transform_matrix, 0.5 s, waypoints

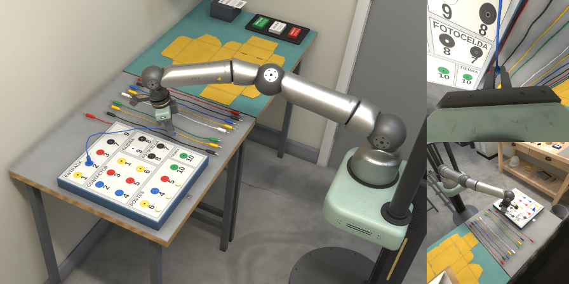R 697 145 73, -21 -13 -97, 51 -86 0, 11. Camera 0 1363 1284, 30 -68 -67, -89 -45 6
matrix: 0.834 0.510 -0.211 0.697 0.494 -0.860 -0.128 0.145 -0.247 0.002 -0.969 0.073; gripper: 0.011

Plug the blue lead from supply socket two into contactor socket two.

matrix: 0.931 0.341 0.131 0.729 0.339 -0.940 0.042 0.278 0.137 0.006 -0.990 0.157; gripper: 0.000
